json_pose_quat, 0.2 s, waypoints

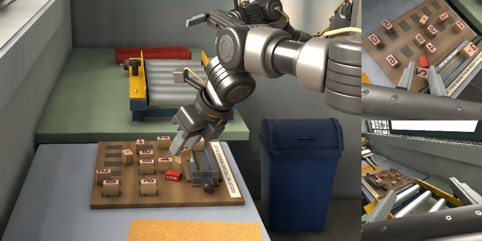R 515 -301 220, 67 73 -13, 73 -62 30, 110. L 552 261 85, 41 -41 -81, -70 -71 0, 29. Base. Camera 515 1311 512, 4 -94 -33, -100 -5 2
{"right": {"position": [0.515, -0.301, 0.220], "rotation": [0.171, -0.634, -0.402, -0.638], "gripper": 0.110}, "left": {"position": [0.552, 0.261, 0.085], "rotation": [0.115, 0.882, -0.360, 0.281], "gripper": 0.029}, "base": [0.000, 0.000, 0.000]}

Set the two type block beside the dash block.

{"right": {"position": [0.515, -0.301, 0.219]}, "left": {"position": [0.545, 0.242, 0.087], "rotation": [0.065, 0.931, -0.206, 0.296], "gripper": 0.019}}
